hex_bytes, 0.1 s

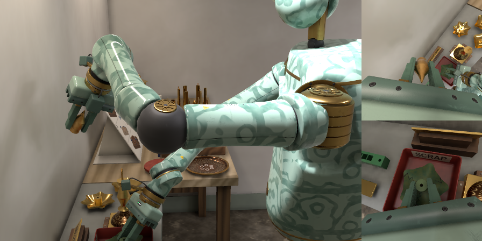R -166 674 1020, -55 77 -31, -50 -1 87, 25. L -260 337 1005, -51 84 19, 81 39 45, 29. Base. Camera 714, -1 31 95, 100 2 0

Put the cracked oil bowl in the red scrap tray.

7E57FA81B800800800FFF800800800800800800FFF800800800
